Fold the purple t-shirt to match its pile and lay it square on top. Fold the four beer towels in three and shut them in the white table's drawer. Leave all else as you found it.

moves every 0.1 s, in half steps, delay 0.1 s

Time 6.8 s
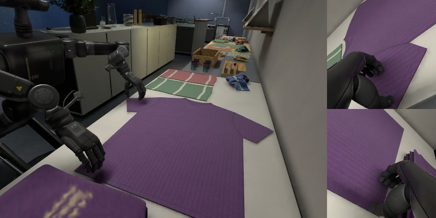C527 R449599358501600500594499465046t515516624i521578626m504577625r488578622l473580609e357515351 L465599482502600499406502535057t515489625i521417625m504417625r488416622l473414610e433551570

hold
R498496500
hold
L498498502
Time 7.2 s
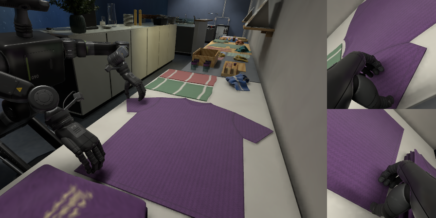C527 R449599358502600500594498465046t515516624i521578626m504577625r488578622l473580609e357515351 L465599481502600499406502535057t515489625i521417625m504417625r488416622l473414610e433551570

R498500502 L498500502
R498504502 L498504502
R498506502 L498506500
R500506500 L500506500
R500504500 L500504500
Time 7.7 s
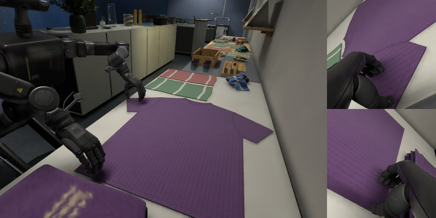C527 R449600358502600500594498465046t515516624i521578626m504577625r488578622l473580609e357516351 L465600482502600499406502535057t515489625i521417625m504417625r488416622l473414610e433552570

R498504500 L498506502
R498504502 L498506500
R498504502 L498504500
R498504500 L498504500
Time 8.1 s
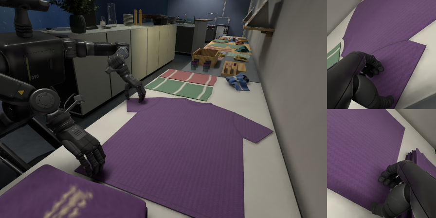C527 R449602358502600500594498465046t515516624i521578626m504577625r488578622l473580609e357516351 L465602482502600499406502535057t515489625i521417625m504417625r488416622l473414610e433553570

R498504500 L498504502t500501500
L498504502
hold
hold
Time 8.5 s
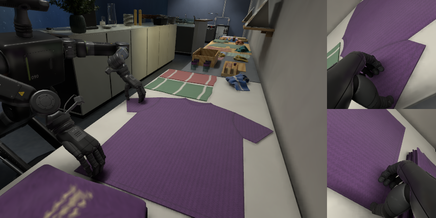C527 R449603358502600500594498465046t515516624i521578626m504577625r488578622l473580609e358517351 L465602482502600499406502535057t515489624i521417625m504417625r488416622l473414610e433553570

R498502500m500501500
R498504500
hold
Lt500502500
L500506500
R498506500t499500500i500500499
L498504502
hold
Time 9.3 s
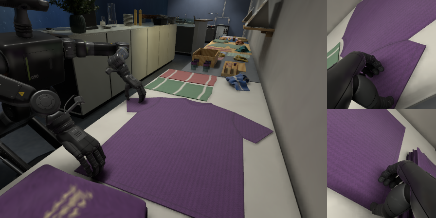C527 R449603358502600500594498465047t515516624i521578625m504578625r488578622l473580609e358517351 L466602481502600499406502535058t515490624i521417625m504417625r488416622l473414610e433553570

hold
Rt500503500i500498500m500498500r500497500l500499500 Lt500498500i500503500m500503500r500503500l500501500
R498504500t500505500i500496501m500495500r500495500l500496500 Lt500495500i500505500m500505500r500505500l500503500
Rr500495500 Lm500505500r500505500
Ri500496500m500495500r500495500l500496500 Lt500495500i500505500m500505500r500505500l500503499
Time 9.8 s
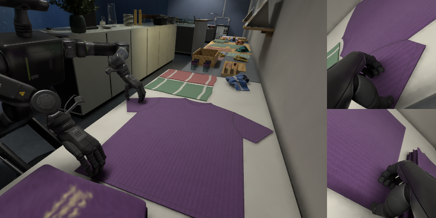C527 R450603358502600500594498465043t514517624i521576625m504575625r488575622l473578609e358517351 L465602481502600499406502535053t515489624i521420625m504420625r488420622l473416610e433553570

Rt501504500i500495500m500495500r500495500l500496500 Li500505500m500505500r500505500l500503499
Rt501504500i500495500m500495500r500495500l500496500 Lt500495500i500505500m500505500r500505500l499503500
Ri500496500m500495500r500495500l500496500 Lt500495500i500505500m500505500r500505500l499505500
Rt500504500i500495500m500495500r500495500l500496500 Lt500495500i500505500m500505500r500505500l500506500
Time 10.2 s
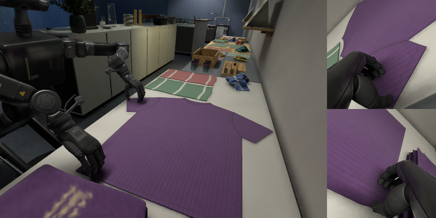C527 R450603358502600500594498465034t515520624i521570625m504569625r488569622l472573609e358517351 L465602482502600499406502535046t515486624i521426625m504425625r488426622l472420609e433553570

Rt500504500i500495500m500495500r500495500l500496500 Lt500495500i500505500m500505500r500505500
Rt500505500i500495500m500495500r500495500l500495500 Lt500495500i500506500m500506500r500505500l500505500
Rt500505500i500495500m500495500r500495500l500495500 Lt500495500i500506500m500506500r500505500l500505500
R496506500t500505500i500495500m500495500r500495500l500494500 Lt500495500i500506500m500506500r500505500l500505500
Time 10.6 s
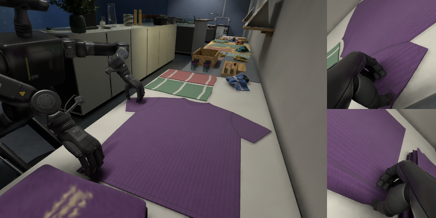C527 R450603358502600500594498465025t515524624i521565625m504564625r488562622l472568610e358517351 L465602481502600499406502535036t515483624i521432626m504431626r488432622l472427609e433553570

Rt500505500i500495500m500495500r500494500l500494500 Lt500494500i500506500m500506500r500505500l500505500
Rt500505500i500495500m500495500r500494500l500494500 Lt501494500i500506500m500506500r500505500l500505500
Rt500506500i500495500m500495500r500494500l500494500 Lt501494500i500506500m500506500r500505500l500505500
Rt500506500i500495500m500495500r500494500l500494500 Lt501494500i500507500m500506500r500505500l500505500
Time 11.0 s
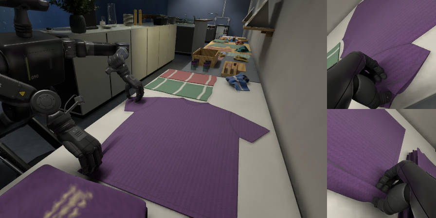C527 R450603359502600500594498465014t515529625i521559626m504558625r488555622l472560610e358517351 L466602482502600499406502535025t515479624i521439626m504438626r488438622l472433609e433553570

Rt500506500i500494500m500495500r500494500l500494500 Lt500494500i500507499m500506499r500505500l500505500
R496504498t501506500i500494500m500495500r500494500l501494500 Lt500494500i500507499m500507499r500505500l500505500
Rt501507500i500494500m500494500l501494500 Lt500494500i500506500m500506500r500505500l500505500
R496506500t500508499i500493498m500494499l500495499 Lt500493500i500505500m500505500r500505500l500505500
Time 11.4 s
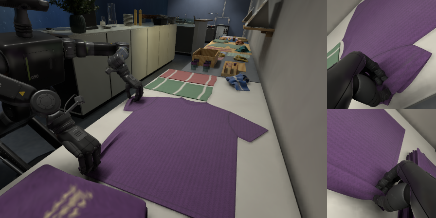C527 R450602358502600500594498465005t515533625i521553626m504553626r488548622l472553610e358517351 L465602481502600499406502535012t515473625i521447625m504445625r488444622l472440609e433553570

Rt500505499i500496499m500498499 Lt500493500i500505499m500505500r500506500l500505500
Rt502519494i499491497m500495498 Lt500493500i500505499m500506500r500506500l500505500
Rt503532487i498485493m501492496 Lt500493500l501505500
Rt505540480i497479490m501489494 Lt500492499l501505500
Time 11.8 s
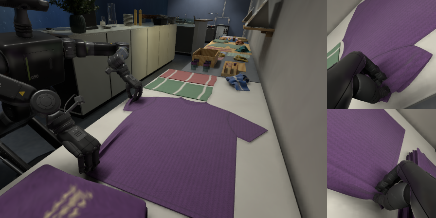C527 R450602358502600500594498465000t515535625i521550626m504551626r488547622l472549609e358517351 L465602481502600499406503535002t515468625i521451625m504451626r488451622l472446609e433553570

Ri497479490 Lt501488497i499505498m500504498l500505500
Rm501489494 Lt503475491i498512495m501507496l500503500
Rt504537481 Lt505463483i497518491m501511494
Lt505461481i498520490m501511494
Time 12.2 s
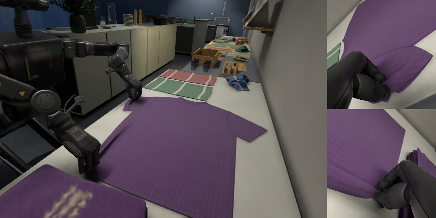C527 R450602359502600500594498465000t515538625i522550626m504550625r488547622l472549609e358517351 L466602481502600499406503535000t514466625i519452625m504452626r488453622l472451609e433553570

hold
Lm500511493
hold
hold
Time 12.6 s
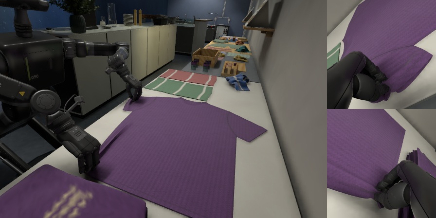C527 R450602359502600500594498465000t515538625i522550626m504550625r488547622l472549609e358517351 L466602481502600499406503535000t515464625i522452625m504453626r488453622l472451609e433553570

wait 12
L498506502
hold
hold
hold
hold
R498506498
hold
hold
R494504500 L496502502502500502500
R490500502500500504500 L490498504
R484494504500502506500 L486492506502500504500
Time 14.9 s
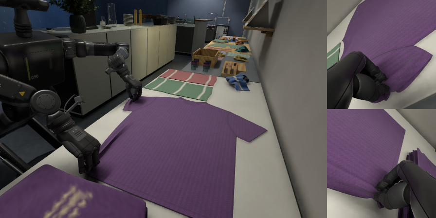C527 R450602359502600500594498465000t515538625i522550626m504550625r488547622l472549609e358517351 L465602482502600499406502535000t515464625i522452625m504453625r488453622l472451609e433553570

R478488508502502508500 L480486510504500506500
R472484510504500508500 L476484512504502508500
R470488511504500508500 L470488511504500510500
R470492511504500510500 L470494513504500512500
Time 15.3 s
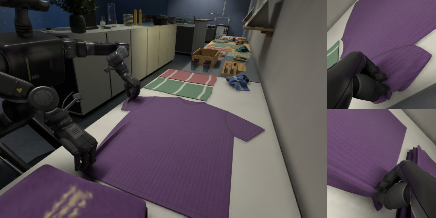C527 R446601360497600501593503465000t515538625i522550626m504550625r488547622l472549609e356515351 L462600483498600501407497535000t515464625i522452625m504453625r488453622l472451609e433552571

R470496511504500510500 L470496511504500512500
R468496511504500510500 L470496511506500510500
R468496511504500510500 L470494511506500510500
R468496513504500510500 L468496513504500510500
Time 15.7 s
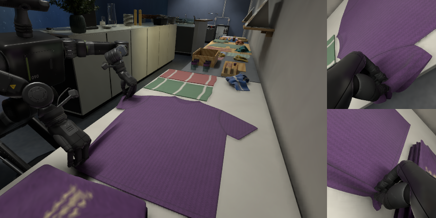C527 R439600362490599504593510465000t515538625i522550626m504550625r488547622l472549609e353513351 L455600486490599504407489535000t514464625i522452625m504453625r488453622l472451609e432551572

R468496513504500510500 L468498513504500510500
R468496513504500510500 L468498513504500510500
R468496513502500510500 L468496513504500510500
R466496513504502510500 L468496513504500510500
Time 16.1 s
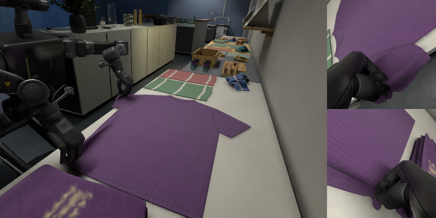C527 R432599365483598506592518465000t515538625i522550626m504550625r488547622l472549609e350512350 L449599488483598507408481535000t514464625i522452625m504453625r488453622l472451609e431550573

R466498513504500510500 L468498513504500510500e496490506
R464498513504500510500 L466498513504500510500
R464498513504500510500 L466498513504500510500
R464498513504500510500 L466498513504500510500
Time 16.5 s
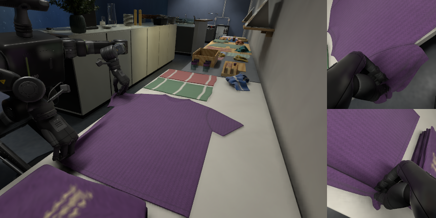C527 R425599367477597508591525466000t515538625i522550626m504550625r488547622l472549609e346511350 L442599491476597509410474534000t514464625i522452625m504453625r488453622l472451609e430549575

R464498513504500510500 L466498513504500510500
R464498515504500508500 L466498513504500508500
R464498515504500508500 L466498513504500508500
R468498511502500508500 L470498513504500508500
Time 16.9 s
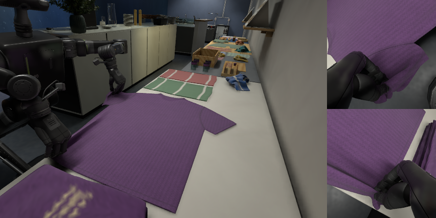C527 R418599370470595511589532466000t515538625i522550626m504550625r488547622l472549609e343511349 L434599494470595512411467533000t514464625i522452625m504453625r488453622l472451609e429548576

R472498512502500508500 L474498512502500506500
R478500510502500506500 L480500508502500504500
R484498506502500504500 L486500506
R492498502 L492498504500502502500
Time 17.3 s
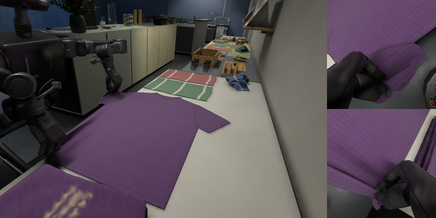C527 R412599373466593513587537467000t515538625i522550626m504550625r488547622l472549609e340511348 L429599496466593513413463532000t514464625i522452625m504453625r488453622l472451609e428548577

R496498502 L496498502
R498498502
hold
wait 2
R500496500 L500490500
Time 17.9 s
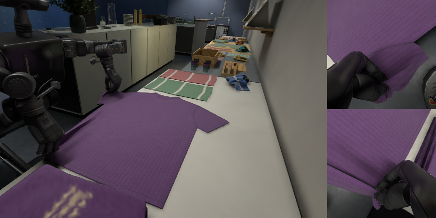C527 R411599373465593513587538467000t515538625i522550626m504550625r488547622l472549609e340511348 L428599496465593514413462533000t514464625i522452625m504453625r488453622l472451609e428548577

R500494500 L504482498500500502500
R502492500500500502500 L508472496502498502500
R502490500502500504500 L512466496502498502500
R504490498502500504500 L516458494502500504500
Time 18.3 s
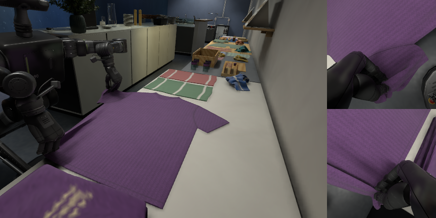C527 R411598373464592513586538467000t515538625i522550626m504550625r488547622l472549609e340510348 L429596496464592514414461532000t514464625i522452625m504453625r488453622l472451609e429547576

R504490498502500504500 L520454492
R506488498502500504500 L524452490502500504500
R506488498502500504500 L526456490
R506490498502500504500 L528460488500500502500e510478484
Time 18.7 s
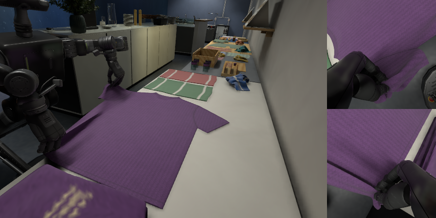C527 R412596372461591515585541468000t515538625i522550626m504550625r488547622l472549609e341510349 L433587494461591515415459532000t514464625i522452625m504453625r488453622l472451609e431544573

R506492498502500504500 L530466489
R508492498502500504500 L532468487
R508492496502500504500 L536470487
R508494496502500504500 L540472485
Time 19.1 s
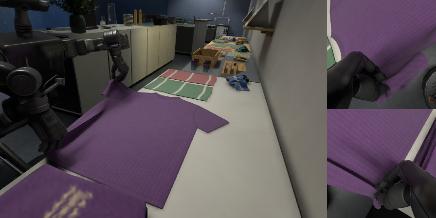C527 R414595372459590516584544468000t515538625i522550626m504550625r488547622l472549609e343510350 L440579491460591515415458532000t514464625i522452625m504453625r488453622l472451609e433540570

R510494496500500504500 L542474485
R510494496500500504500 L544476483
R510494496502500504500 L546478483
R510494496502500504500 L548480483
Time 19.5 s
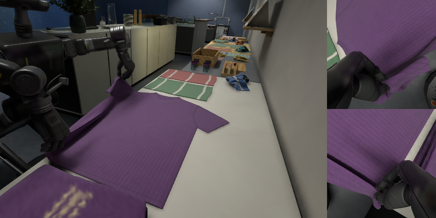C527 R416594371456588516582547469000t515538625i522550626m504550625r488547622l472549609e346509350 L449574488460591515415458532000t514464625i522452625m504453625r488453622l472451609e436539565

R510494496502500504500 L548482483
R510496496502500504500 L546486483
R510498496502500504500 L546492483
R510498496500500504500 L544498483e510492472
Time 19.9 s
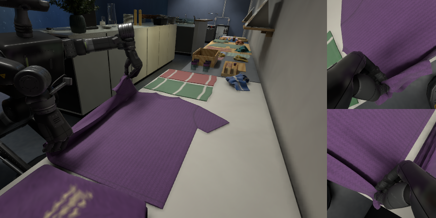C527 R418593370453586518581550470000t515538625i522551626m504550625r488547622l472549609e349510351 L460571484460591515415458532000t514464625i522452625m504453625r488453622l472451609e439537559

R510498498500500504500 L544502485
R510498498502500504500 L544506483
R510500496502500506500 L546512483
R510502496502500504500 L544518483
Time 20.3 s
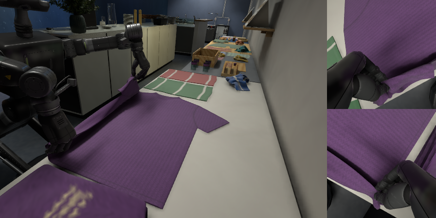C527 R421593369450585519579553470000t515538625i522551626m504550625r488547622l472549609e353510352 L469571481460591515415458532000t514464625i522452625m504453625r488453622l472451609e441537553

R510502496502500504500 L544522485
R508502496502500504500 L542526485
R510502496502500504500 L542526485
R510504498500500504500 L540528485
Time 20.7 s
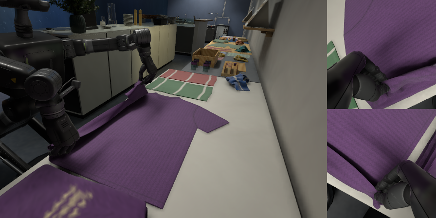C527 R423594368448583520577556471000t515538625i522551626m504550625r488547622l472549609e356511353 L479576477460591515415457532000t514464625i522452625m504453625r488453622l472451609e443539547

R510502498500500504500 L538530487
R508502498502500504500 L536530489
R506504498502500504500 L532532489
R506504498 L528534488
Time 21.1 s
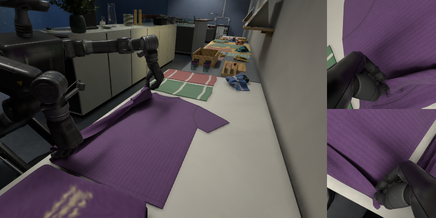C527 R425595368445581521576559471000t515538625i522551626m504550625r488547622l472549609e360513354 L488583474460590515415457532000t514464625i522452625m504453625r488453622l472451609e445542541

R506506498500500502500 L526538490e504510474
R506506498502500502500 L522536492
R504506498502500502500 L518530494
R502504498500500502500 L512522496
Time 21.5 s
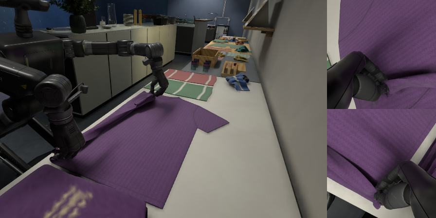C527 R427597367443580521574561472000t515538625i522551626m504550625r488547622l472549609e363514355 L494591472460591515415458532000t514464625i522452625m504453625r488453622l472451609e446544536

L508516498
hold
hold
hold
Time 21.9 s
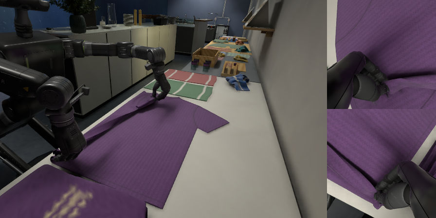C527 R427597367443579521574561472000t515538625i522551626m504550625r488547622l472549609e364515355 L496595471460591515415458532000t514464625i522452625m504453625r488453622l472451609e446546534

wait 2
R500498502 L500498500
R502500500 L500502500
R504500500 L502504498
R506500498 L506508498
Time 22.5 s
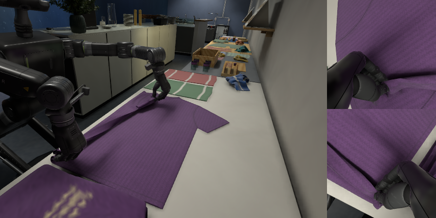C527 R428598366443579521574561472000t515538625i522551626m504550625r488547622l472549609e364515355 L496595471461591515415458532000t514464625i522452625m504453625r488453622l472451609e446546534

R508502498 L508510496
R510504496 L510512496
R510502496 L510512496
R506500498 L506510498
